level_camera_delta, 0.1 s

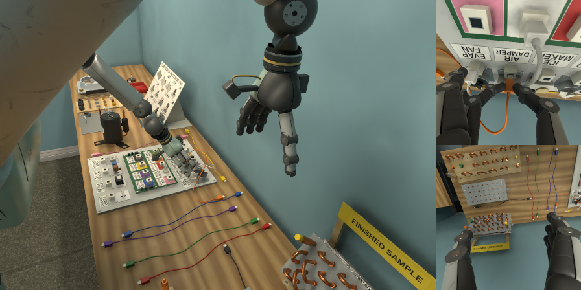R 109 285 468, 0 100 0, -38 0 93, 126, tips 0 -75 145, 23 74 147, 0 74 147, -23 74 147. L -107 743 1043, 50 85 18, -41 5 91, 9, tips 0 16 144, 23 -77 145, 0 -11 145, -23 -78 145. Base. Camera 807, 3 53 85, 100 -5 0

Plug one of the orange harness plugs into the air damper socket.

R500500500 L500504499500500500491t500471484i500501500m500540472r500502501 B500500500
